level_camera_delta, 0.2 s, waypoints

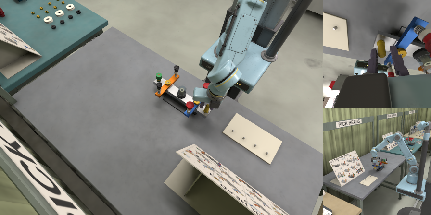R 198 676 401, 0 100 1, -99 0 16, 28. Base. Camera 775, 1 86 50, 100 -1 0

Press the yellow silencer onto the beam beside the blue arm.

R500500500 B500500500
